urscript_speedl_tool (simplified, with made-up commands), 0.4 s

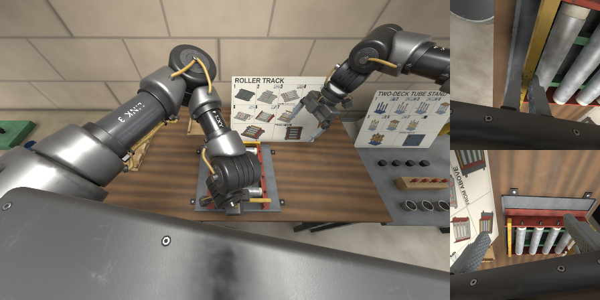R 285 459 398, -33 94 -10, 30 0 -95, 110. L 53 570 156, 26 96 13, 1 -14 99, 12. Base. Head 10 57. Camera 662, 0 84 54, 100 0 0

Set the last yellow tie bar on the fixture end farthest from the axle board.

right: speedl(in_tool([0.000, 0.000, 0.000, 0.00, 0.00, 0.00]), a=5)
right: rq_move(1)
left: speedl(in_tool([0.001, -0.001, 0.008, 0.00, 0.00, -0.01]), a=5)
left: rq_move(254)
set_base([0.000, 0.000, 0.000])
set_head([0.00, 0.00])
